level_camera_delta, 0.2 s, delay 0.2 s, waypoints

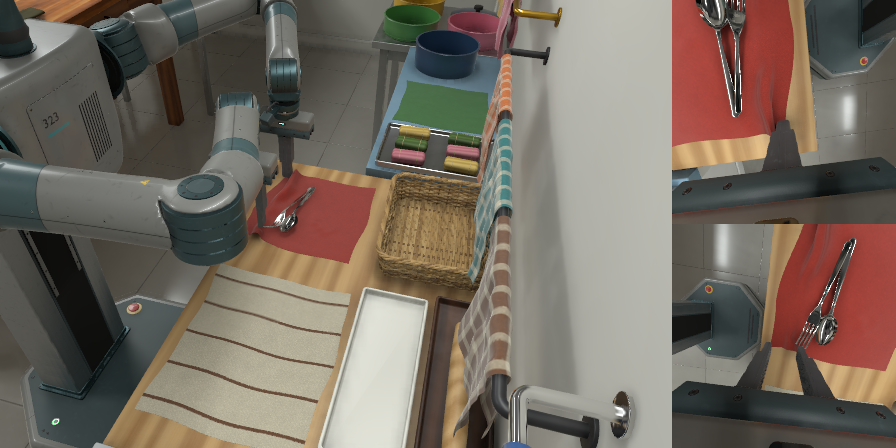R -166 747 850, 0 100 1, 97 0 -25, 44. L -100 781 1071, 0 100 0, -97 0 25, 0. Base. Camera 1616, 2 67 75, 100 -3 0

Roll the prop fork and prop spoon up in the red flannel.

R500500500 L500504500499500500501 B500500500
